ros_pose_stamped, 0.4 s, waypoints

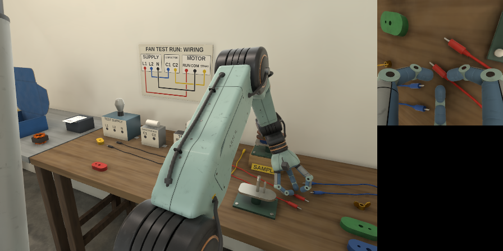R 397 -355 22, -36 -41 -84, 56 62 -55, 26, tips 0 -21 133, 18 11 133, -18 11 133. Base. Camera -268 -50 489, 94 10 -34, 11 -99 1
pose: {position: {x: 0.3973, y: -0.3548, z: 0.0220}, orientation: {x: -0.342, y: -0.895, z: 0.267, w: 0.101}}
gripper: {position: 0.0257}
thumb: {thumb_x: 0.0000, thumb_y: -0.0210, thumb_z: 0.1326}
index: {index_x: 0.0179, index_y: 0.0106, index_z: 0.1326}
middle: {middle_x: -0.0179, middle_y: 0.0106, middle_z: 0.1326}
base: {forward: 0.0000, left: 0.0000, turn_left: 0.000}

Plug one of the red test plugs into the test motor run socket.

pose: {position: {x: 0.3954, y: -0.3571, z: 0.0025}, orientation: {x: -0.342, y: -0.895, z: 0.268, w: 0.101}}
gripper: {position: 0.0261}
thumb: {thumb_x: 0.0000, thumb_y: -0.0208, thumb_z: 0.1325}
index: {index_x: 0.0181, index_y: 0.0108, index_z: 0.1328}
middle: {middle_x: -0.0181, middle_y: 0.0108, middle_z: 0.1328}
